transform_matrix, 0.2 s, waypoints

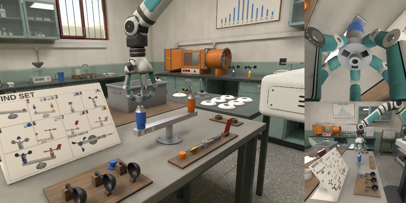R 618 190 230, -1 0 -100, 97 -25 -1, 44, tips 0 -31 145, 29 -10 145, 18 24 145, -17 24 145, -29 -9 145. Base. Camera -9 616 380, 77 -60 -22, -62 -79 -3
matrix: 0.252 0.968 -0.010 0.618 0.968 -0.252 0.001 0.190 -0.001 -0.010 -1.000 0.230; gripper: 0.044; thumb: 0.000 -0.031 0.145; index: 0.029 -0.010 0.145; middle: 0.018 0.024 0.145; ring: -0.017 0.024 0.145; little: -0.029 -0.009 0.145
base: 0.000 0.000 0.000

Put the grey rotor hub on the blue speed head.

matrix: 0.251 0.968 -0.009 0.618 0.968 -0.251 0.001 0.190 -0.001 -0.009 -1.000 0.212; gripper: 0.029; thumb: 0.000 -0.009 0.133; index: -0.003 0.001 0.126; middle: -0.002 -0.002 0.126; ring: 0.002 -0.003 0.126; little: 0.003 0.001 0.126
